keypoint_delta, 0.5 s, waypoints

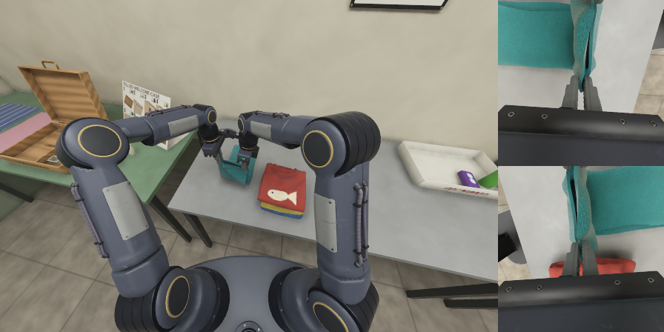R -20 543 458, -12 99 3, 23 0 97, 4. L -127 543 487, 12 99 -2, -24 1 -97, 8. Base. Head 0 50. Camera 710, 0 77 64, 100 0 0

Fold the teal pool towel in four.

R499494501500500501498501492 L500494501502499502500500493 B500500500 E500499
